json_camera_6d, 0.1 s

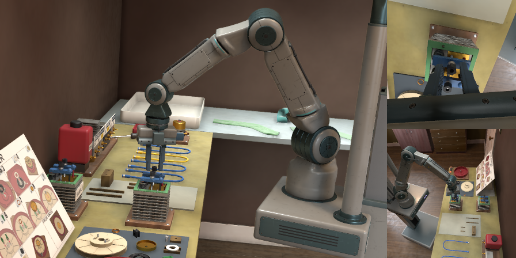R -116 111 1817, -8 97 24, 98 3 22, 26. Base. Camera 1533, 8 -97 -24
{"arm": {"position": [-0.116, 0.111, 1.817], "rotation": [-0.204, -0.252, 0.946, 0.976, 0.027, 0.217], "gripper": 0.026}, "base": [0.000, 0.000, 0.000]}

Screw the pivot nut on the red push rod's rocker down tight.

{"arm": {"position": [-0.116, 0.111, 1.817], "rotation": [-0.206, -0.253, 0.945, 0.975, 0.026, 0.219], "gripper": 0.009}, "base": [0.000, 0.000, 0.000]}
